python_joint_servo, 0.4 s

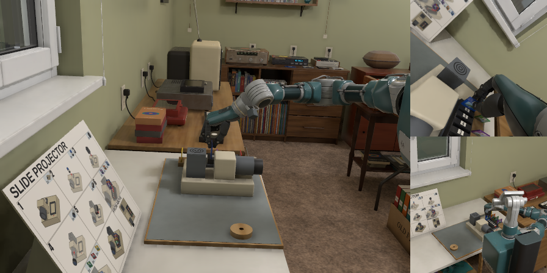R joints 71 59 -73 108 42 -64 44, 616 -229 132, 19 -14 -97, 98 14 17, 0, tips 15 40 125, 24 52 125, 6 53 125, -10 43 55, -22 42 51. Torso joints 576. Camera 460 1011 555, 14 -94 -31, -99 -16 4
arm.servo_j([1.236, 1.029, -1.266, 1.877, 0.737, -1.113, 0.772])
arm.gripper.move(0.000)
arm.move_thumb(0.015, 0.040, 0.125)
arm.move_index(0.024, 0.052, 0.125)
arm.move_middle(0.006, 0.053, 0.125)
arm.move_ring(-0.010, 0.043, 0.055)
arm.move_little(-0.022, 0.042, 0.051)
torso.move(0.576)

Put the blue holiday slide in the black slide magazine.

arm.servo_j([1.201, 1.071, -1.232, 1.836, 0.855, -1.000, 0.755])
arm.move_thumb(0.018, 0.059, 0.117)
arm.move_index(0.021, 0.042, 0.121)
arm.move_middle(0.006, 0.045, 0.120)
arm.move_ring(-0.010, 0.044, 0.055)
